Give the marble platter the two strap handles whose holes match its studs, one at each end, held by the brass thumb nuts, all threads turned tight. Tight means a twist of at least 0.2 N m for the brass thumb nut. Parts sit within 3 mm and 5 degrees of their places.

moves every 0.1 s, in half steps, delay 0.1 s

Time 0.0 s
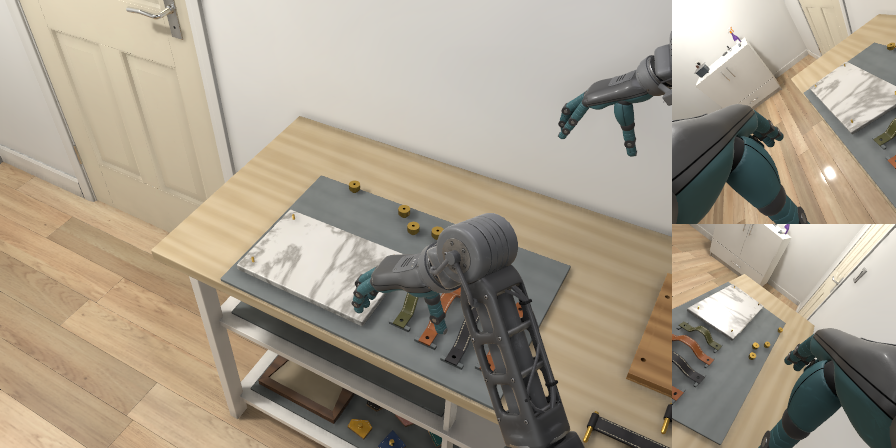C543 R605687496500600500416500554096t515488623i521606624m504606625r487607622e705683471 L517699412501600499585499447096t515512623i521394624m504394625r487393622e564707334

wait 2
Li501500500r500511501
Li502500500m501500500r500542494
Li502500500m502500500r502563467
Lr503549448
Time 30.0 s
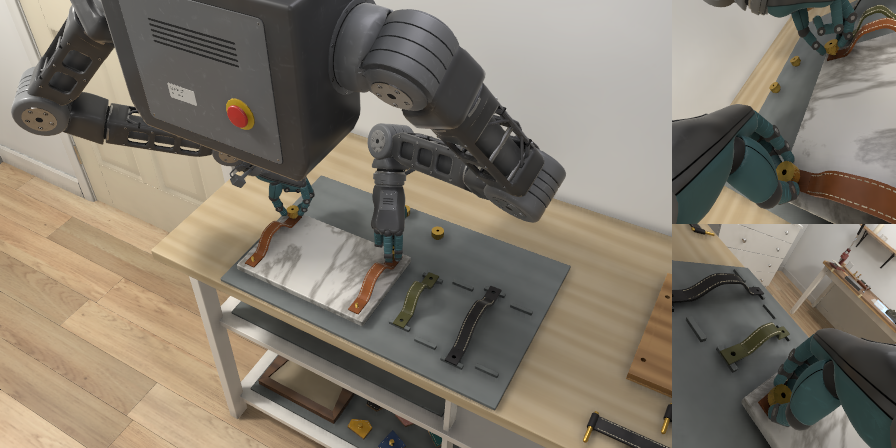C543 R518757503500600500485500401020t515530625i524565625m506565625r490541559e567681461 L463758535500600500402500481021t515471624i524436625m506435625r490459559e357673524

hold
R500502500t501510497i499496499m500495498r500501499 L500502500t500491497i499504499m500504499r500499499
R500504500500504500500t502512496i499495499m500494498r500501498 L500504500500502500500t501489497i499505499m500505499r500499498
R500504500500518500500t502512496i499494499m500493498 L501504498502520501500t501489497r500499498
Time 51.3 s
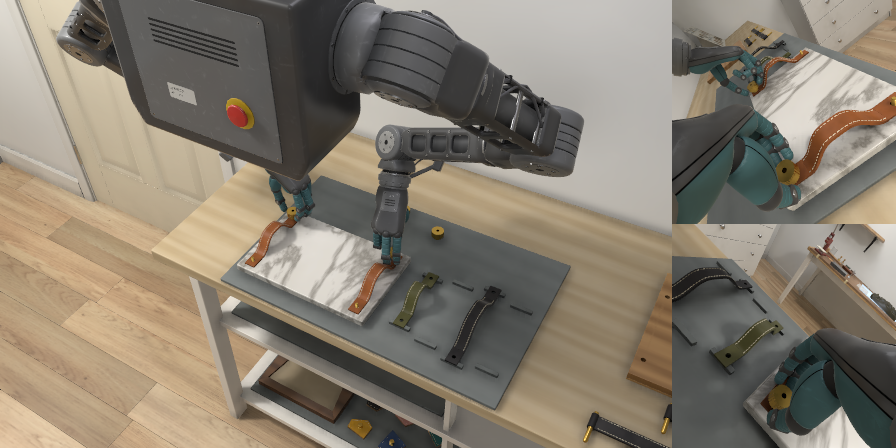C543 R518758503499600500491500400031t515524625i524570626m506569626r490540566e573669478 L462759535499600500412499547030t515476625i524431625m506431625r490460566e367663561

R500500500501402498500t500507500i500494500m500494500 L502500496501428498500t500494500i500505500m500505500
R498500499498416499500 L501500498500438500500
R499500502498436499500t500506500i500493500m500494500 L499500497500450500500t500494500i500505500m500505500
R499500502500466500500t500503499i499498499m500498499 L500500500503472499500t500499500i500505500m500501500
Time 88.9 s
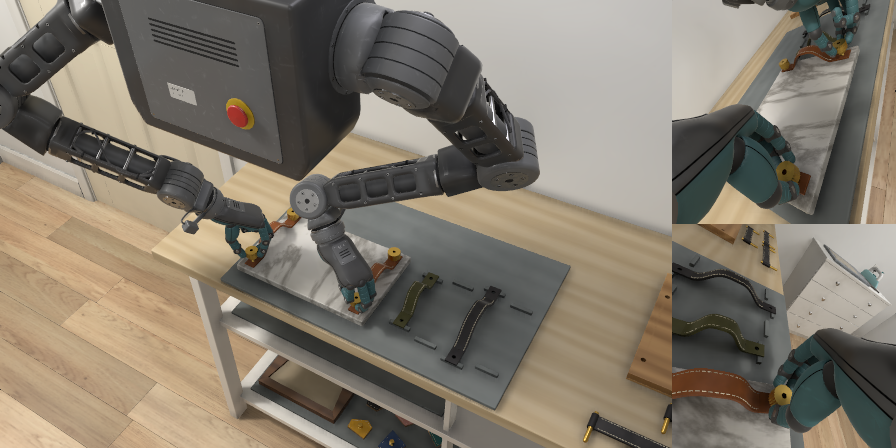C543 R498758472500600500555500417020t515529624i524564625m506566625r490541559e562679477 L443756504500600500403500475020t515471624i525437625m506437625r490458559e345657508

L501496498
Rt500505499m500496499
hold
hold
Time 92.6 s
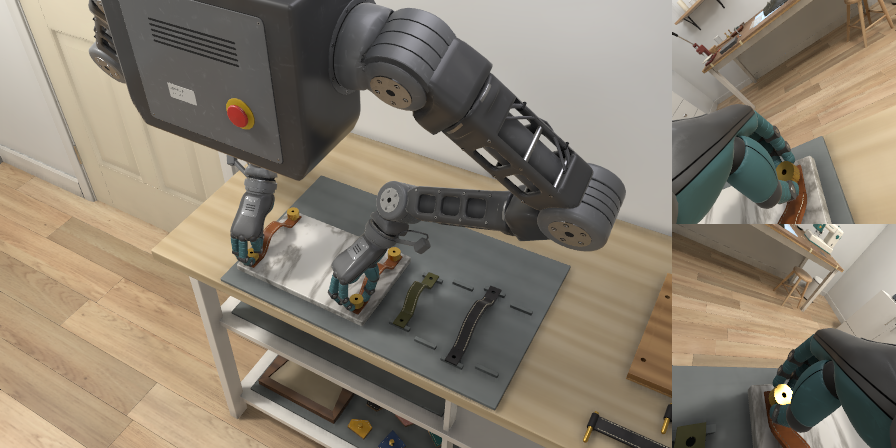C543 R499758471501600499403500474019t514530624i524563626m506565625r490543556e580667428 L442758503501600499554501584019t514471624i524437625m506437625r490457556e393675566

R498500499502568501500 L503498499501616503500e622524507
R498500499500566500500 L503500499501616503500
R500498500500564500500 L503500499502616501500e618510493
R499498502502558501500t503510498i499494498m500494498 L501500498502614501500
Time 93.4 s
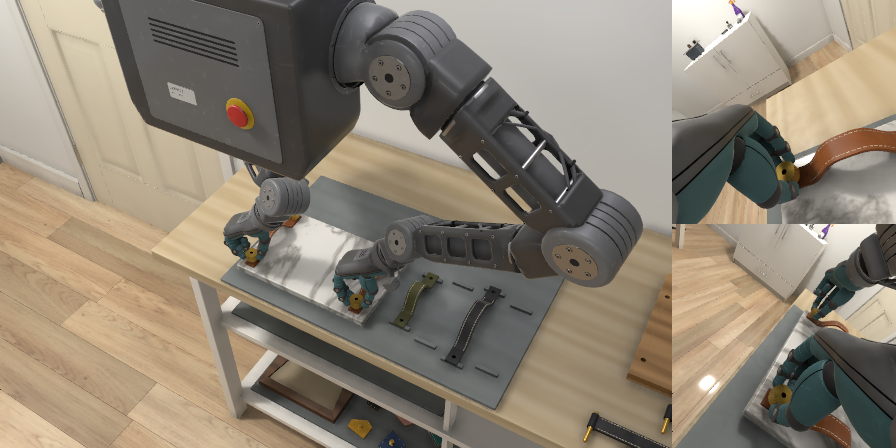C543 R499759471500600500414500551019t515530624i525563625m506564625r490543556e575661408 L442758504500600500590500456019t515471624i524437625m506437624r490457556e431678564

L501500498500502500500
L501500498500500500500
Rt501509498i498495499m500496499 Lt501489498i500505499m500505499
Rt500504499i499498499m500498499 Lt500495499i500502499m500502499
Rt500499500i500501500m500501500 Lt500501500i500499500m500499500
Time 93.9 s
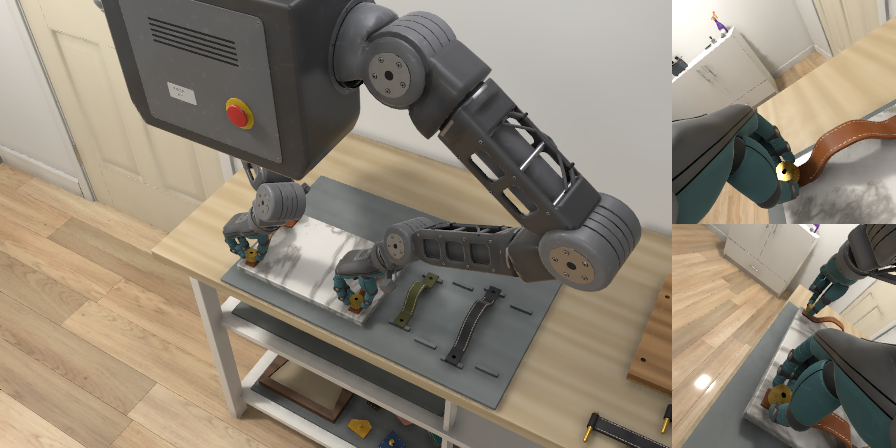C543 R499759471500600500414500552020t515530625i524564625m506565625r490543556e575661408 L443758503499600500588501453020t515471625i525436626m506436625r490457556e431678564

R499500502t500497500i501503500m500503500 Lt499503500i499498500m500498500
Rt500495500i500504500m500504500 Lt499505500i499496500m500496500
Ri500504500 Lt500504500
Ri500503500m500501500r500500501
Rr500498505 Li500498500r500502504
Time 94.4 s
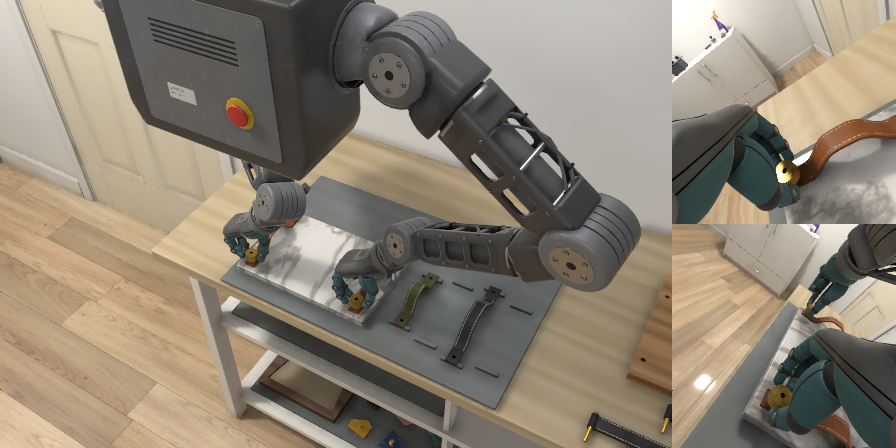C543 R499759471500600500414500552029t515525625i525568625m506569625r490543556e574662408 L443758503499600500588500453029t515476625i524432626m506432625r490457556e431679564

Ri499501500r500499505 L500498500500498500500r500501505
R501498498500486500500i499500500m501500500r500499505 L500498500500478500500m500499500r500501505
R501498498500468500500r500499505 L500498500500452500500r500501505
R501498503500442500500r500499504 L501500503500424500500r500501505
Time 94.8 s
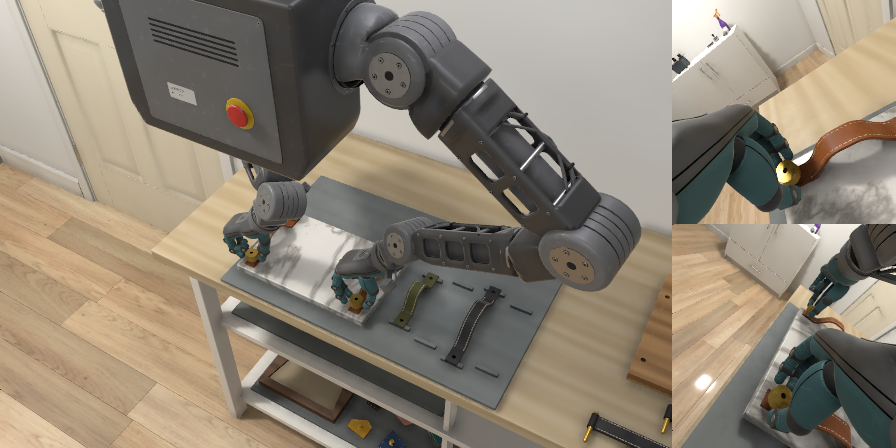C543 R499758471500600500411500546030t515524624i524569625m506569625r490541562e577662411 L443758503499600500593501463030t515476625i524431626m506431625r490458561e428679565

R501500503500420500500m500501500r500499503 L498500504498404499500r500501504
R501500503500402500500 L498500504498390499500
R499500502500388500500 L498500504501382498500
R497500501500378500500 L497500501501378498500
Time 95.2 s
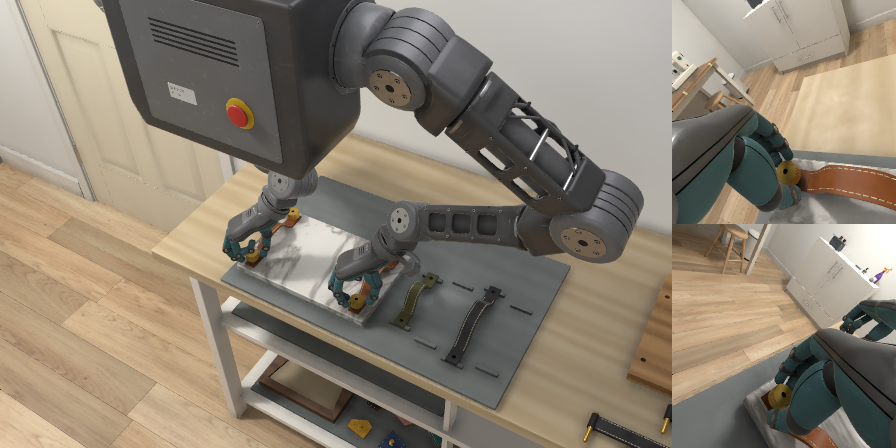C543 R499758471500600501401500489030t515524624i524569625m506570625r490540566e581666430 L443758503499600499595501531030t515476625i524431626m506431625r490460566e408677567

R499500502498374499500 L497500501499376497500
R499500502498374499500 L497500501499376497500
R499500502498374499500 L498500499499374497500
R499500502498376499500 L499500497499374497500
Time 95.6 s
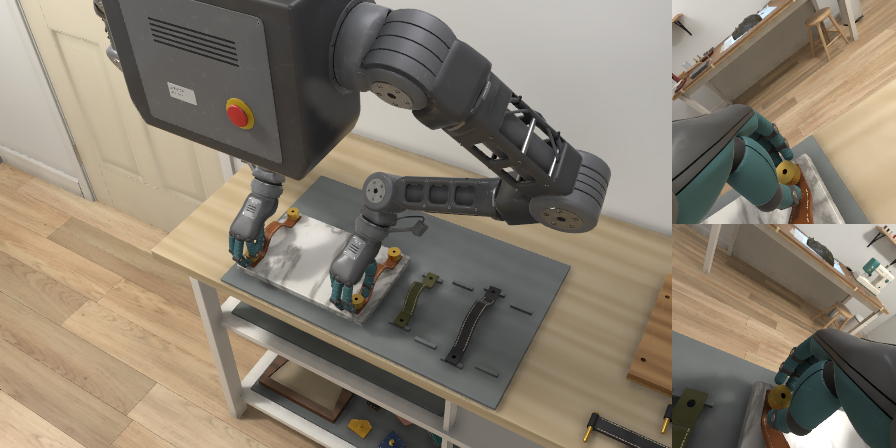C543 R498758472499600501445500416030t515524624i524569625m506570625r490540566e576675453 L442758504500600500536500593030t515476625i524431626m506431625r490460566e383671565

R499500502500376500500 L496500498499376497500
R499500502501376498500 L498500499499382497500
R499500502501378498500 L500500496500390496500
R497500501501384498500 L501498494500404496500
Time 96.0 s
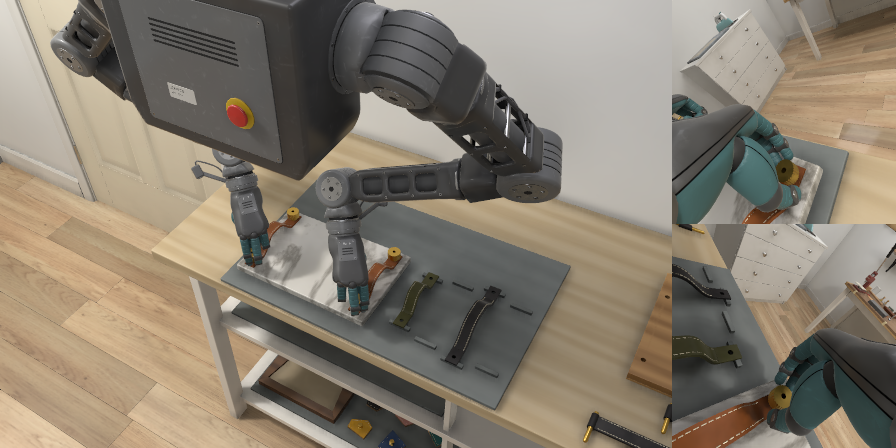C543 R498758472499600500529500404030t515524624i524569625m506570625r490540566e565678474 L442758504499600500452499588030t515476625i524431626m506431625r490460566e363662557

R498500499501388498500 L499498493499418497500
R500500500501396498500t500506500i500495500m500495500 L500500496499430497500t500494500i500506500m500504500e451490432
R500500500500412500500 L502500496499444497500
R500500500498436499500t500505500i500494500m500495500 L502498496501460498500t500494500i500506500m500504500
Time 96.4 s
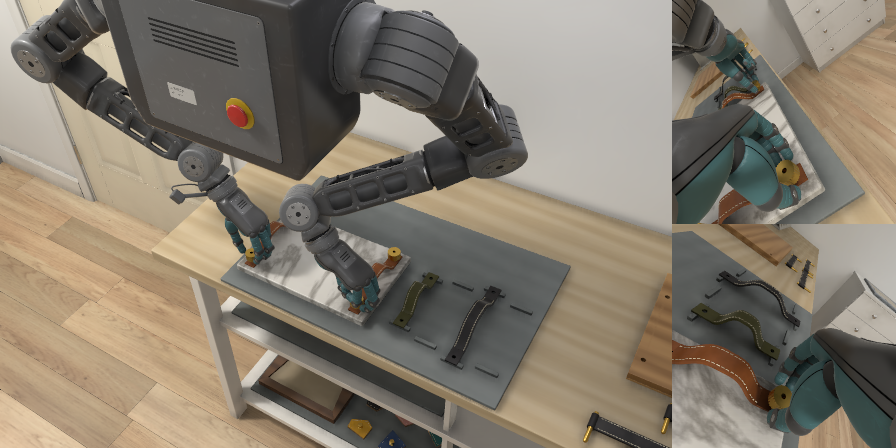C543 R497758472500600500588500452024t515527625i524567626m506567625r490540566e554677489 L442758503500600500412500548025t515473625i524433626m506432625r490460566e353659544

R500500500498466499500t500501500i500499500m500499500 L501500498501478498500t500495500i500501500m500499500
R498500499500488500500t499506498i500498499m500499499 Lt501496499i499503499m500501500
Rt499510497i499496498m500497498r500500497 Lt502492497i499505498m500504498r500500497
Rt499512496i499495498m500495498
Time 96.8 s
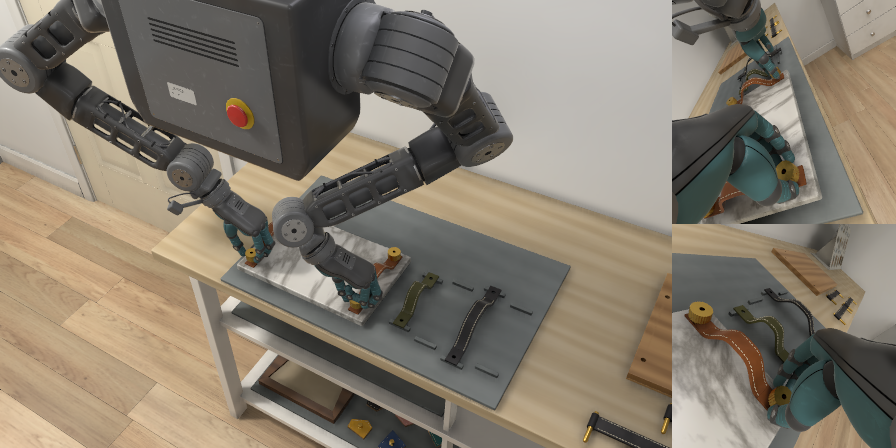C543 R497758472500600500596500473021t516529624i524564625m506566625r490540566e551677492 L442758503501600500406501535021t515470625i524435626m506433625r490460566e350659539

Rt499510497r500500497 Lt502491498i499506499m500505499r500500497
Rt499510497i499495499r500500497 Li499506499r500500497
R501500498500516500500 L503498499500508500500t501492498
R501500498500540500500r500500497 L501500498500522500500r500500497
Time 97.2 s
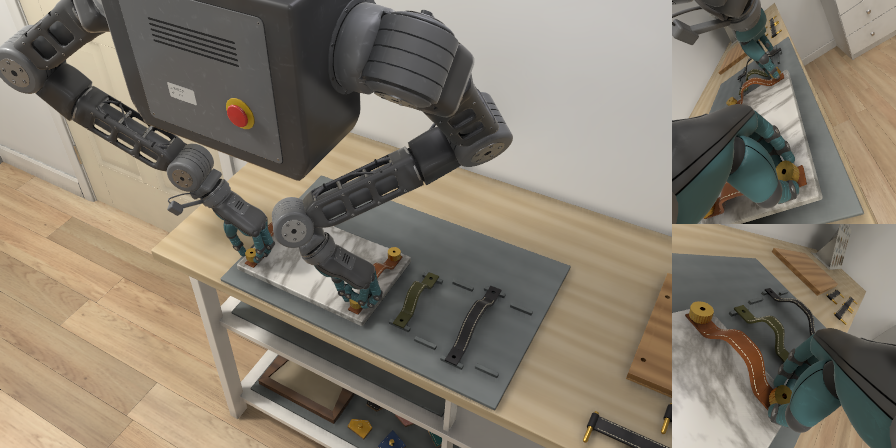C543 R497758472500600500596500473019t516530624i524564625m506565625r490540561e552677491 L442758503501600500407501536020t515471624i524436626m507435625r490460561e351659540

R501500498500568500500 L500500500502542501500
R501500498500592500500m499495498r500501497 L499500502502560501500t501491498m500503499r500499497e537506564
R501500498500608500500 L500500500499574502500
R501500498500612500500 L500500500499586502500t499490497i499506498r500499498e557518560
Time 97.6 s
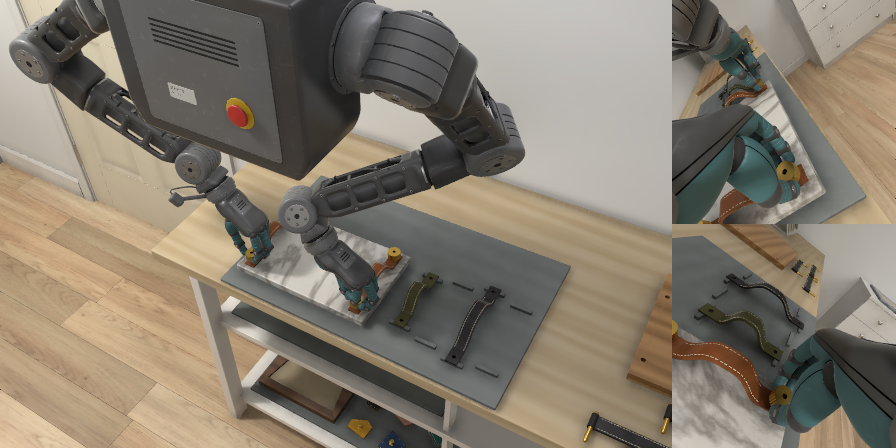C543 R498758472500600500569500428019t515530624i524563625m506565625r490541558e560679480 L442758503501600501423500564020t517471624i524436626m507436625r490459558e358661552

R501500498499614502500r500501499 L500500500499596502500t499488497i499507498m500504498r500499499
R499500497499618502500 L501500498499610502500r500499499
R498498499500620500500 L501500498499620502500r500499499
R498498499500622500500r500501499 L501500498499626502500
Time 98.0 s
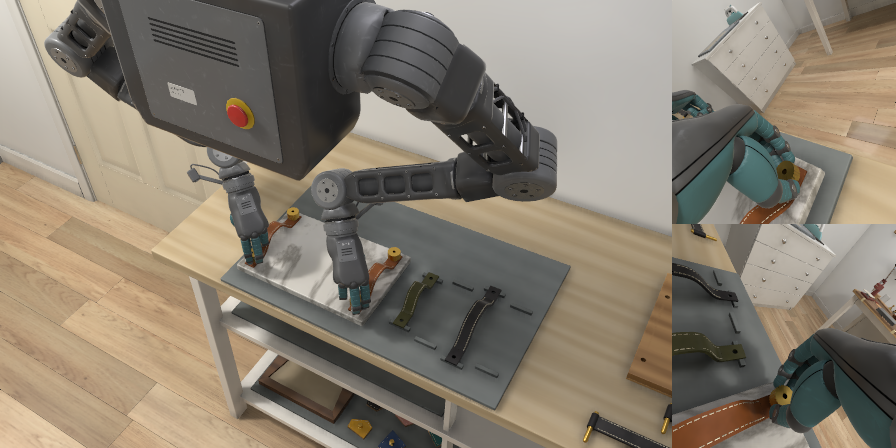C543 R498758472500600500493500400019t515530624i524563625m506565625r490542557e572677461 L442758503501600500484500599019t516470624i524437626m507436625r490458556e374667563

R498500499502622501500 L501500498501626503500
R498500499502624501500 L501500498501628503500
R498500499502624501500 L501500498501628503500
R497500501502624501500 L502500496501626503500e635526508
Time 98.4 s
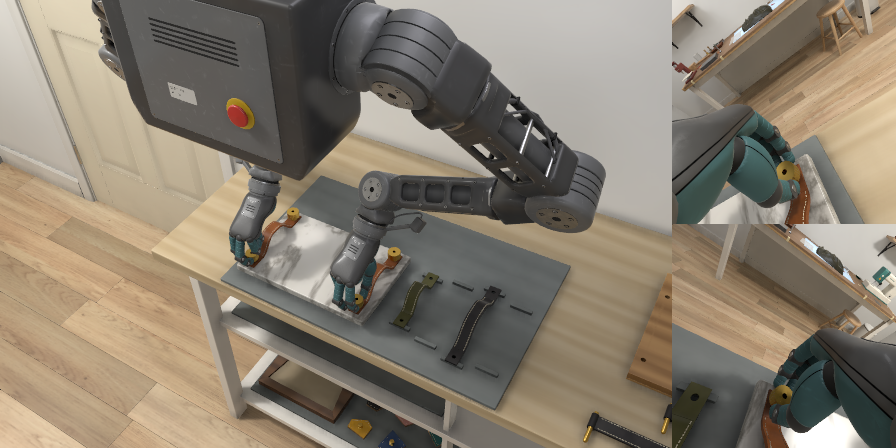C543 R499758471500600500419500442019t515530624i524564625m506565625r490543556e579670437 L442758504501600499568500574019t516471624i524437626m507436625r490457556e398676567

R497500501502620501500 L502500496502624501500
R499500502502614501500 L501500498502624501500
R499498502502602501500t500507498i500497499m500496499 L502500496502618501500t499491498i499504499m500503500
R498498504500578500500t500502500i500499500m500499500 L502500496502598501500t500497500i500501500m500501500
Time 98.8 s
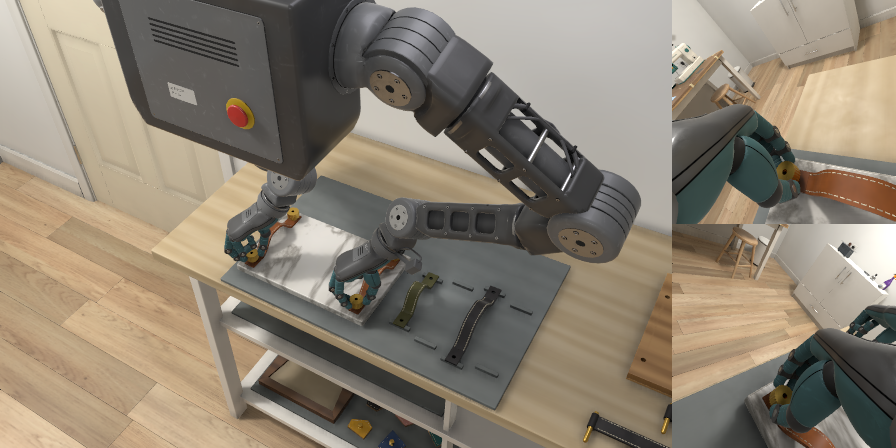C543 R499759471500600500402500521019t515530624i524564625m506566625r490543556e579662416 L442758504500600499600500495019t516471625i524437626m507436625r490457556e423678566

R498500504500550500500t500498500i500501500m500501500 L501500498502566501500t500501500i500499500m500499500
R500500504502508501500t500496500i500503500m500503500 L501500498502510501500t500503500i500497500m500496500
R499500502502470501500 L501500498500458500500t499504500i500496500m500495500
R503500504501436498500i500502500 L502500501500418500500
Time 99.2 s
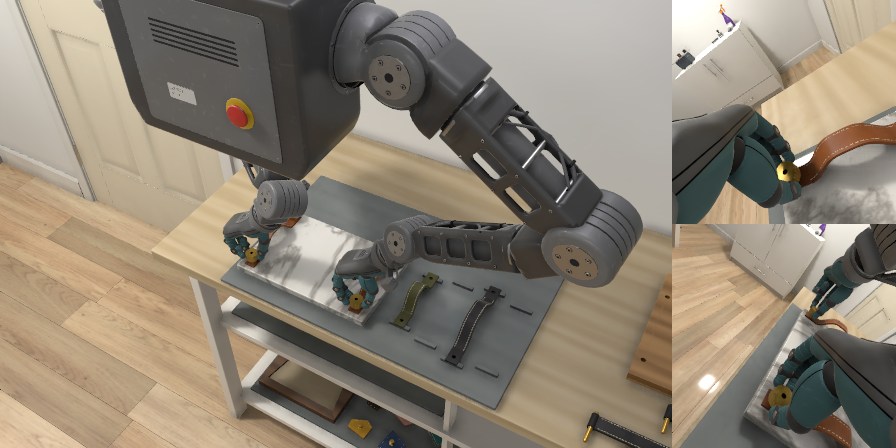C543 R499758471500600500410500544025t514527624i524566625m506568625r490543556e578662413 L443758503499600500594501465025t516473625i524434626m507433625r490457556e426679565

R500500500500414500500t500499500i500502500r500499504 L499500502498398499500m500500499
R500500500500396500500t500499500i500502500r500498506e515530593 L497500501499386497500i500498500m500501500r500502504
R497500501499384502500r500498506 L499500502501380498500m500500501r500501505
R496500500497376501500t501499500r500499505 L497500501500376500500i500499499r500500506
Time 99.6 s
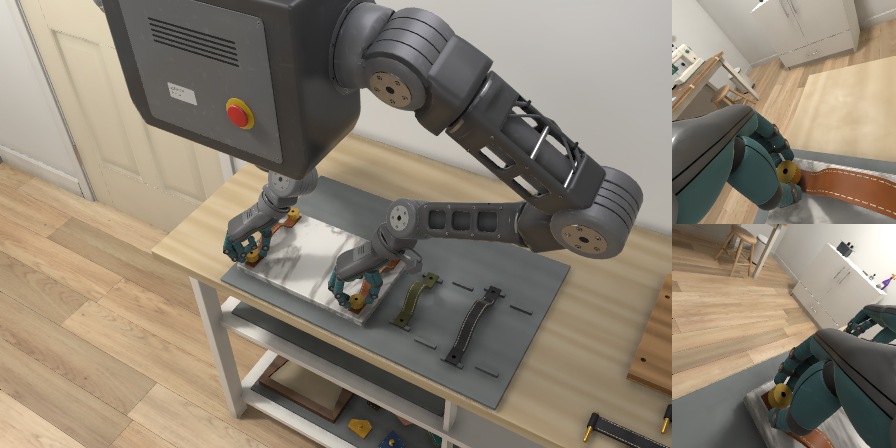C543 R499758472500600501401501483028t514526624i524568625m506569625r490541560e581667431 L443758503500600500593500537029t516476625i524431626m507432625r490459558e406677567

R500500500498374499500r500499504 L499500502498374499500m500499500r500501506
R500500500498374499500r500500503 L497500501499374497500
R498500499498374499500 L498500499499374497500t499500499r500501503
R498500499498374499500 L498500499499376497500
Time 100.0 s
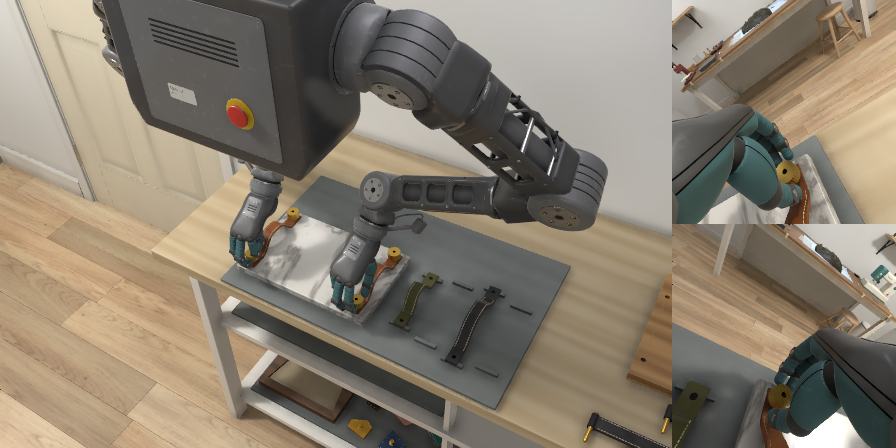C543 R498758472499600501450500413029t515525624i524569625m506569625r490540565e575675455 L442758503499600500529501596030t516476625i524431625m507431625r490460565e381670565

R500500500498374499500 L498500499500376496500
R499500502501376498500 L499500497500384496500
R500500500501380498500 L500500496499394497500
R500498500499384497500 L502498496499408497500
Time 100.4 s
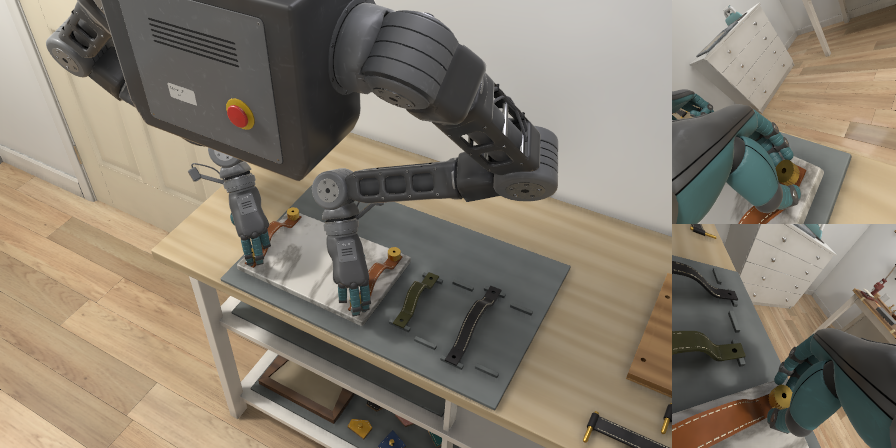C543 R497758472499600501535501406029t515525624i524569625m506569625r490540566e564679476 L442758504500600500447500585030t515476624i524431625m507430625r490460566e362662556

R500500500499388497500 L501498494499420497500
R497500501500400500500t500503500i500495500m500495500 L500498496501434498500t500496500i500504500m500505500e456492433
R498500499500418500500 L501500494501448498500
R501498498500444500500t500503501i500495500m500495500 L504500497502464496500i500504500m499500500
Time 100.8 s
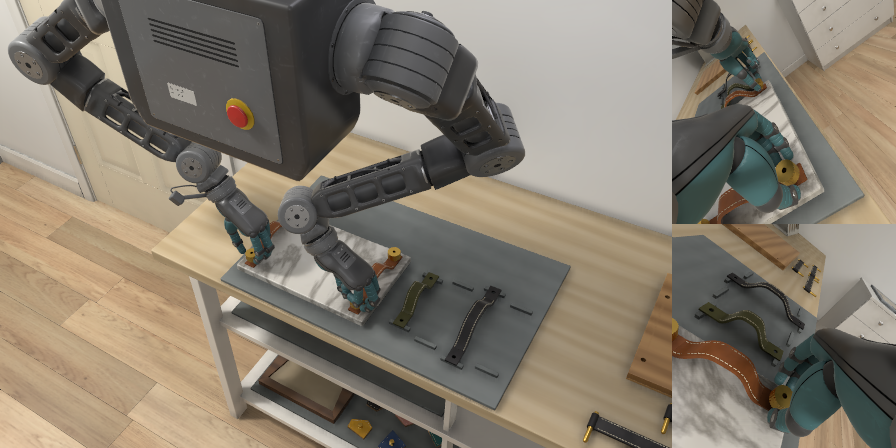C543 R497758472499600500590501456025t515526624i524566625m506567625r490540566e553677489 L442758503500600500411500546026t515474624i524433625m507432626r490460566e352660543

R500500500500474500500t500503501i500496500m500501500 Lt500497500i500504500
Rt500501499i499499499m500499499 Lt500502500i500504500m500498500
Rt500505498i499497499m500496498r500500499 L502500501500500500500t500501500i500499500m500501500
R500500500500500500500t500507498i499497499r500500497 Lt500496499i499501499m500503499r500500499
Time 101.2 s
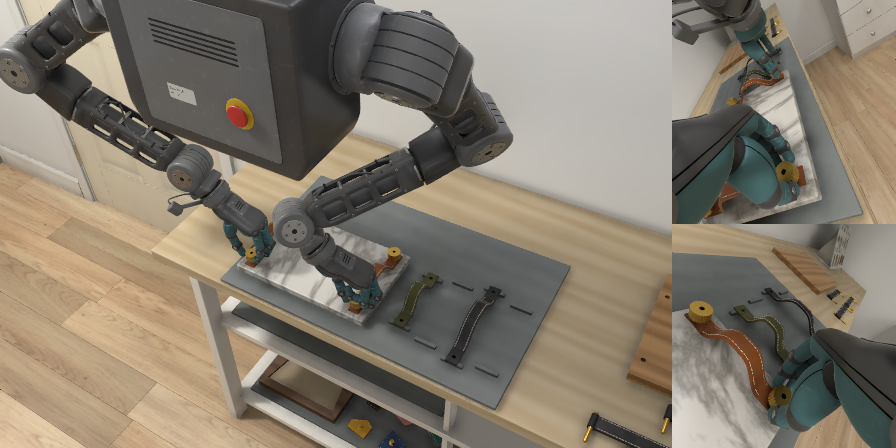C543 R497758472500600500596500473022t515527624i524564625m506565625r490540566e551677492 L442758503501600500406501535024t515473624i524437625m506432625r490460566e350659539

Lm500503499r500500497
R500500500500510500500i499496499m500496499r500500497 L502500501500506500500
R500500500500534500500t500507498i499495499r500500497 L502500501500520500500r500500497
R500500500500564500500 L502500501502540501500t501495499i500502500m500502500r500500497
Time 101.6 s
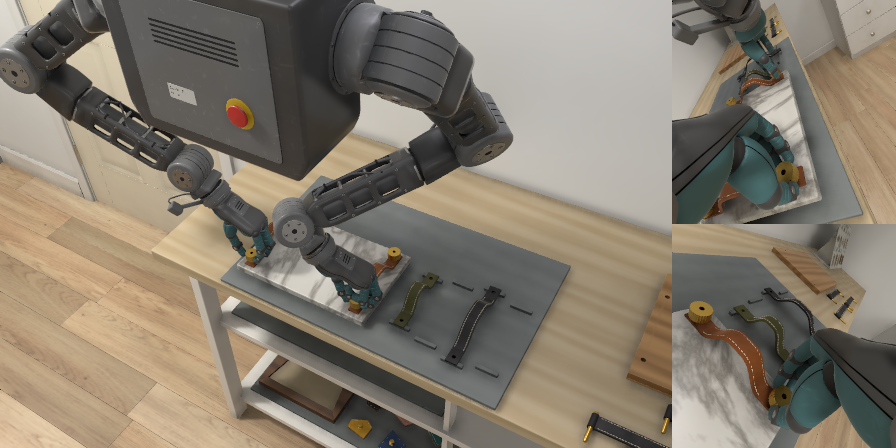C543 R497758472500600500595500468020t515529624i524564625m506565625r490541562e553677490 L442758503501600500407501538021t515471624i524436625m506434625r490460563e352660542

R500500500500590500500t501507498m500495499r500500497 L499500502502558501500t500494499i500503500e535504563
R500500500500606500500 L499500502500570500500t499492498m500503499r500500497e543508560
R501500498500612500500t502508498m500494498r500501497 L500500500499582502500t498491498i499504499
R500500500500612500500t501509498i499495498 L502500501499594502500i499505499m500504499r500499497
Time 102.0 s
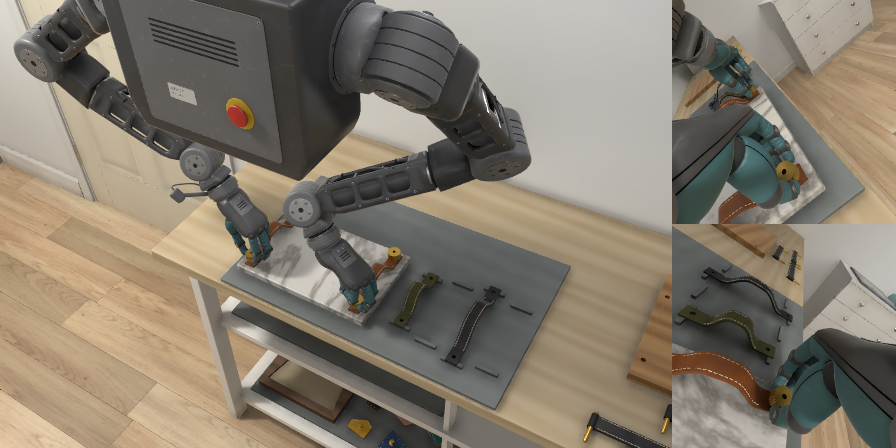C543 R498758472500600500556500417020t515529624i524563625m506565626r490541559e563679476 L442758503501600500431500572020t516470624i524436625m506435625r490460559e361661555

R500500500500616500500i499494498m500494498r500501498 L502500501499608502500
R500500500500620500500r500501499 L503500499499620502500t499490498i499506499m500505499
R500500500502622501500t501509498r500501499 L503500499499626502500r500499499
R500500500502622501500r500501499 L503500499499628502500
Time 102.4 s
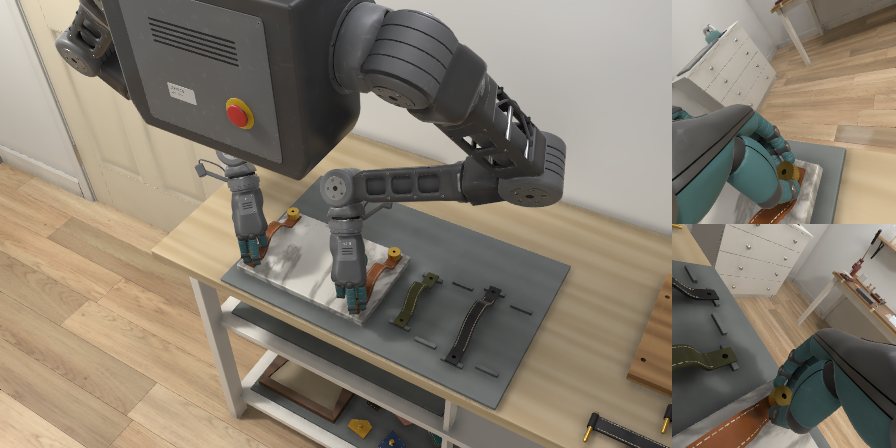C543 R498758472501600500475500403020t515529624i524563625m507565625r490542556e574676456 L442758503501600500501500600019t516471624i524437625m506435625r490459557e379669565

R500500500502622501500 L503500499499628502500
R500500500500622500500 L503500499501628503500i499504498r500499499
R500500500500624500500 L504500497501628503500
R500500500502622501500 L504500497502628501500t498489496e632522498
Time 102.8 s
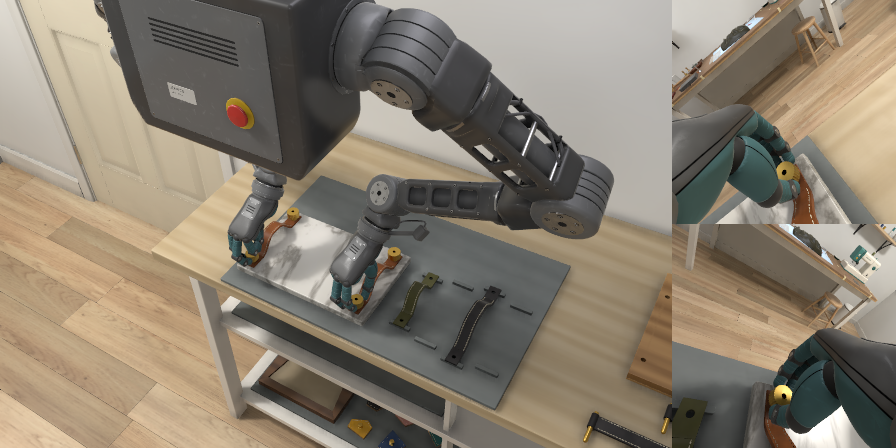C543 R499759471501600499410500457020t515529624i524563625m507565625r490543555e580669432 L442758504500600499579500561019t516471624i523437625m506435625r490457556e404677567

R500500500502616501500 L502500496502626501500
R499500502502606501500t501507498i500495499m499495498 L502500496501620503500t498492498i500504499m500503499
R499500502502584501500t500503499i500498499m500498499 L502500496501602503500t499497500i500502500m500501500
R500498500503556499500t500499500i500501500m500501500 L502500496502576501500t500501500i500499500m500499500
